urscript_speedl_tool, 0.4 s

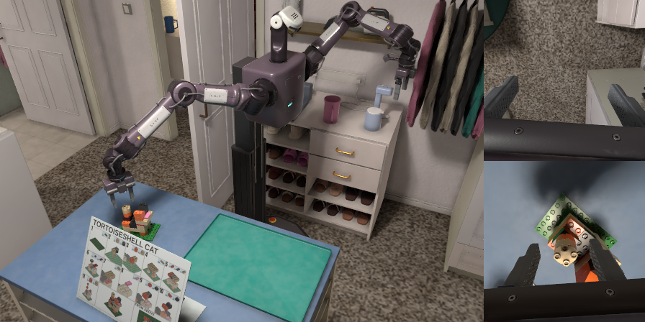R -502 1053 1253, 0 100 0, 84 0 54, 60. L 691 808 1687, 0 100 0, 57 0 82, 110. Base. Camera 2036, -2 57 82, 100 3 0

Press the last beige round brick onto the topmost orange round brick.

speedl(in_tool([0.120, -0.011, -0.139, 0.00, 0.00, 0.00]), a=5) # right
rq_move(116) # right
speedl(in_tool([0.000, 0.001, 0.000, 0.00, 0.00, 0.00]), a=5) # left
rq_move(0) # left
set_base([0.000, 0.000, 0.000])
